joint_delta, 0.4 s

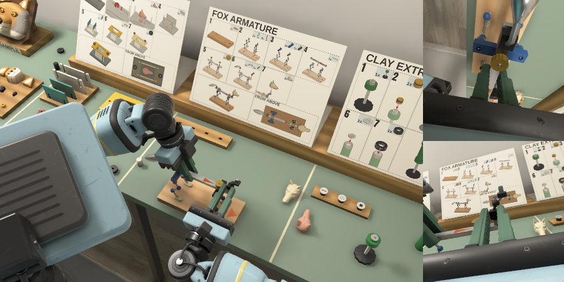R joints 99 29 -103 120 -37 -96 -82, 557 -84 149, 98 1 18, 1 -100 1, 13. L joints 103 17 -58 82 79 -96 -31, 573 32 127, 0 -34 -94, 100 1 0, 13. Torso joints 362. Base. Camera 62 -343 991, 56 34 -76, 49 -87 -3

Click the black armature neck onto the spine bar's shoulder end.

R495499497494494502505487 L500500500500500500500496 B500500500
